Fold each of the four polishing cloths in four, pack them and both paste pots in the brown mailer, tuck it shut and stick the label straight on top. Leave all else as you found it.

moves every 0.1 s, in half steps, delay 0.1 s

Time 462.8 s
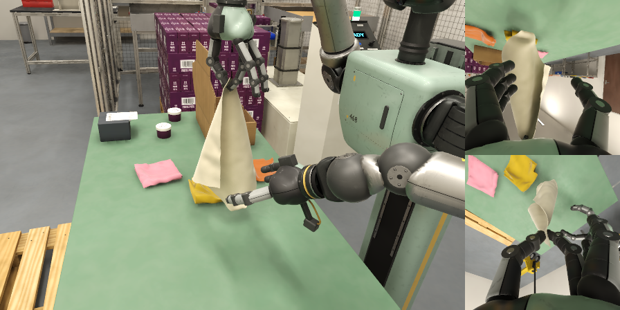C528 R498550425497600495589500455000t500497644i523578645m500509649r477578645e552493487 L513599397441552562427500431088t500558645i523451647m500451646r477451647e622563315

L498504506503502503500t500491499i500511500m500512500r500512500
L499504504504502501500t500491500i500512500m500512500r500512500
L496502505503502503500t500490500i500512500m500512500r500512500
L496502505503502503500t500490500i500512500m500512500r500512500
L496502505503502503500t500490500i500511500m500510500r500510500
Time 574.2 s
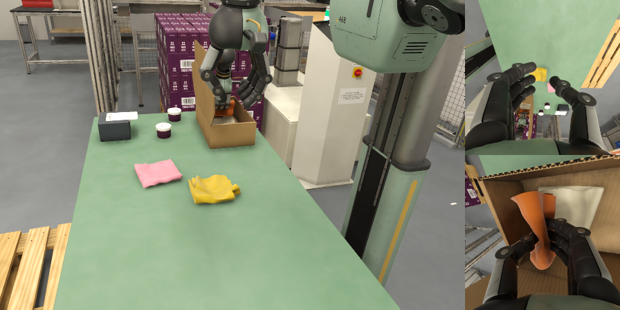C528 R491625587492595530525531408007t500488644i523510647m500512647r477512647e529513615 L501546391497599513403501477023t500521645i523481647m500481646r477481646e575464363

hold
hold
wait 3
R501508503
R501516507496500499500
R502514505491500496500
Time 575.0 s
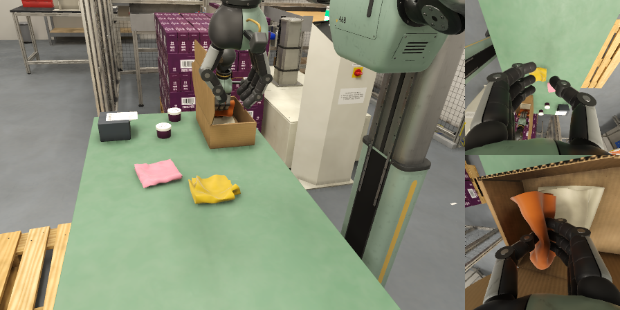C528 R491626587492595530525531408007t500488644i523510647m500512647r477512647e529513614 L501546391497599513403500477023t500521645i523481647m500481646r477481646e575464363

R502510501486500497500
R503506497486500499500
R504504495486500497500
R504502495484500496500
R502502494484500496500
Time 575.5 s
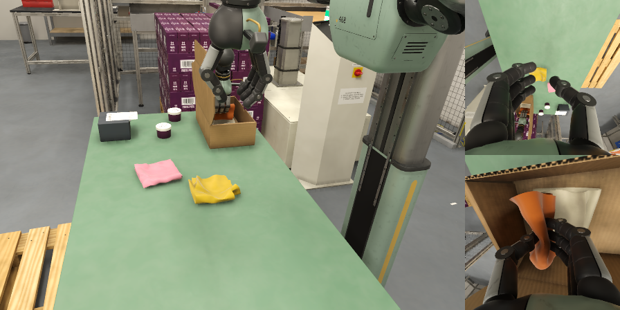C528 R491629587495598519526520405007t500488644i523510647m500512647r477512647e533513617 L501546391497599513403500477023t500521645i523481647m500481646r477481646e576464363

R502502494484500496500
R504502495484500496500
R504502495484500496500
R503502497484500496500
R503502497484500496500
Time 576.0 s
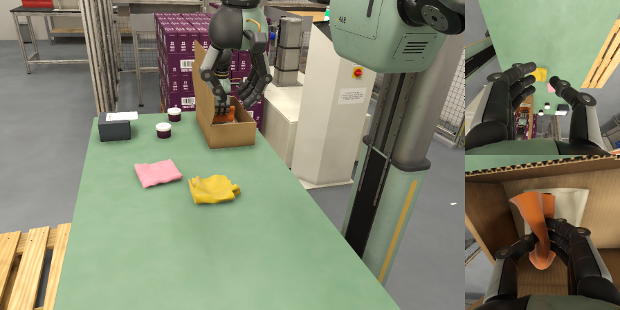C528 R491630585499600503526503404007t500488644i523510647m500512647r477512647e537513620 L501546391497599513403501477023t500521645i523481647m500481646r477481646e575464363

R503502497484500496500
R503502497484500498500
R503502497484500496500
R503506493486500497500
R504510489488500497500
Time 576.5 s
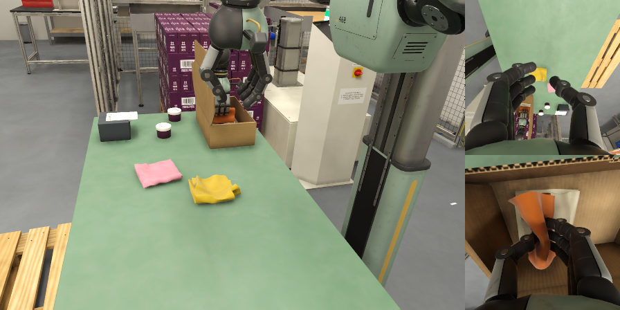C528 R491631584503599489526489404007t500488644i523510647m500512647r477512647e540513621 L501546391497599513403501477023t500521645i523481647m500481646r477481646e575464363

R506512490
R506514490500500500500e482500491
hold
R501500496
hold
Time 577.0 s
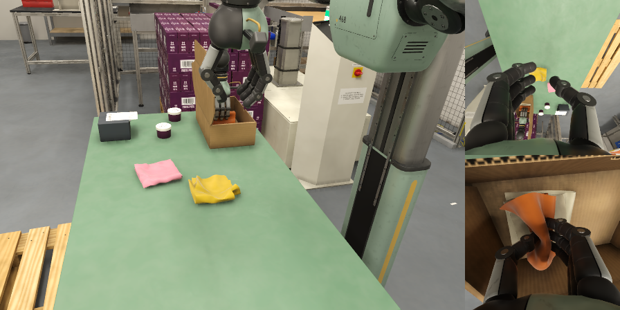C528 R492635582504599485526484405006t500488644i523510647m500512647r477512647e538513620 L501546391497599513403501477023t500521645i523481647m500481646r477481646e575463363

hold
hold
hold
R503500499502500501500
R501500498504500501500
R501502498506500502500
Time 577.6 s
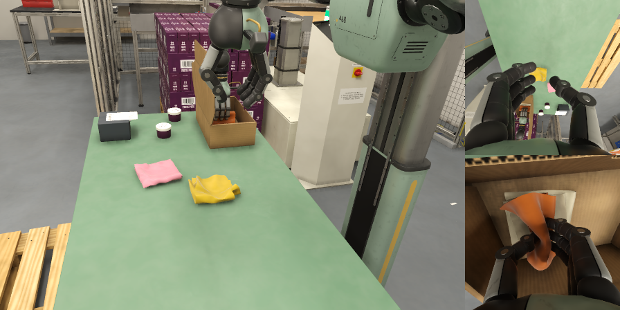C528 R492635582504599485526485405006t500488644i523510647m500512647r477512647e537513620 L501546391497599513403501477023t500521645i523481647m500481646r477481646e575463363

R503504499506500502500
R503506497506500502500
R503508497507500503500
R503508499508500501500
R503508499506500500500
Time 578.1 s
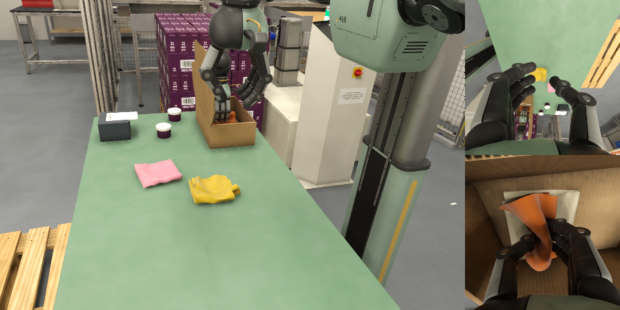C528 R492637581502600492526492404006t500488644i523510647m500512647r477512647e535514619 L501546391497599513403500477023t500521645i523481647m500481646r477481646e575463363

R503508499506500502500
R503506499
R503502499502500501500
hold
hold
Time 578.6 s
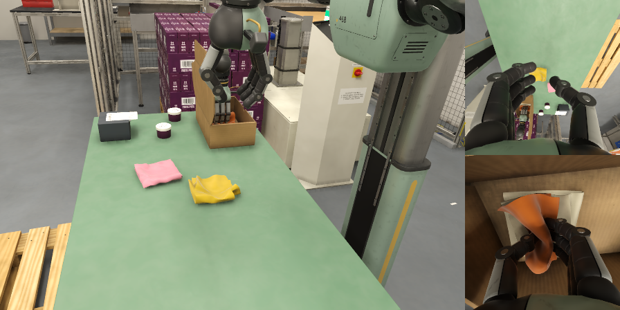C528 R492639581501600495526495404006t500488644i523510647m500512647r477512647e534515618 L501546391497599513403501477023t500521645i523481647m500481646r477481646e575463363

hold
R502500501496500499500
R502500501494500500500
R502502501492500499500
R502502501492500499500
R502502501493500497500
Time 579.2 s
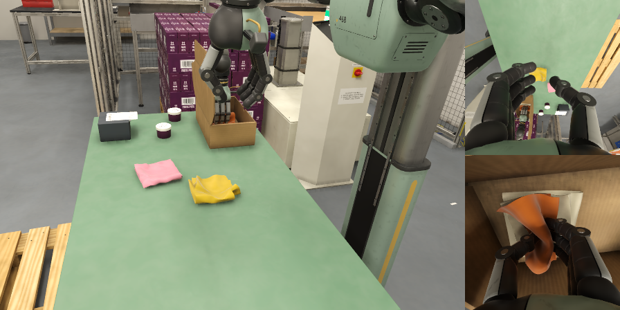C528 R492639581502600491526491404006t500488644i523510647m500512647r477512647e535515618 L501546391497599513403501477023t500521645i523481647m500481646r477481646e575463363

R502502501493500497500
hold
hold
hold
hold
R503500497504500501500t500498501i500502500m500501500r500502500
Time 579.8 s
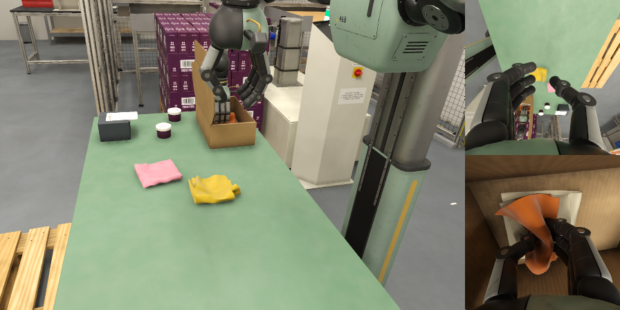C528 R492639582504599486526486404006t500489644i523510647m500512647r477512647e535515619 L501546391497599513403501477023t500521645i523481647m500481646r477481646e575463363

R503500493506500502500t500492501i500508500m500507500r500508500
R504500491506500502500t500484501i500515500m500513500r500514500
R504500491506500502500t500483500i500516500m500514500r500515500
R504500491504500501500t500484500r500513500
R506498491504500501500t500488500r500506500
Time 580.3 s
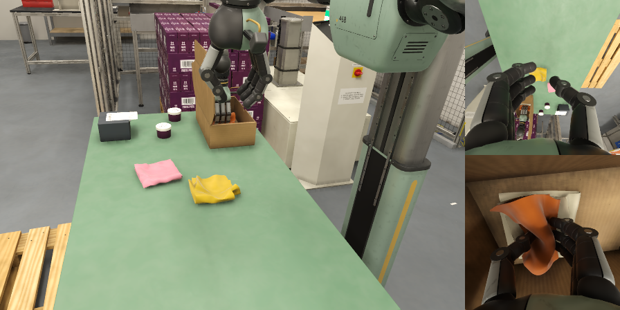C528 R492639580502599490526490404027t500478645i523522647m500523647r477523646e535515618 L501546391497599513403501477023t500521645i523481647m500481646r477481646e575463363

R505498493t500490500i500504500r500502500
R502500494502500501500
R503500493502500501500
R503498493502500501500t500502500i500499500m500498499r500499500
R503498493502500501500t500509499i500496500m500495499r500496500
